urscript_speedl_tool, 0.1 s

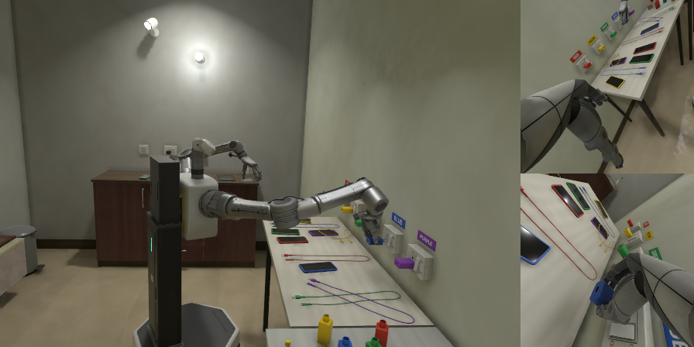R 494 535 1393, 33 94 3, -6 -1 100, 37, tips 14 22 134, 27 76 136, 8 76 135, -11 47 60. L -46 488 2285, 7 100 -4, -85 9 53, 104, tips 9 10 133, 25 -112 135, 6 -113 135, -11 -113 131. Base. Camera 690, 1 19 98, 100 -4 0

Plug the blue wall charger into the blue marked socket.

speedl(in_tool([-0.031, -0.004, 0.002, 0.00, 0.00, 0.00]), a=5) # right
rq_move(199) # right
set_thumb([0.000, 0.000, 0.000]) # right
set_index([0.000, 0.000, 0.000]) # right
set_middle([0.000, 0.000, 0.000]) # right
set_ring([0.000, 0.000, 0.000]) # right
speedl(in_tool([0.000, 0.000, 0.000, 0.00, 0.00, 0.00]), a=5) # left
rq_move(0) # left
set_thumb([0.000, 0.000, 0.000]) # left
set_index([0.000, 0.000, 0.000]) # left
set_middle([0.000, 0.000, 0.000]) # left
set_ring([0.000, 0.000, 0.000]) # left
set_base([0.000, 0.000, 0.00])
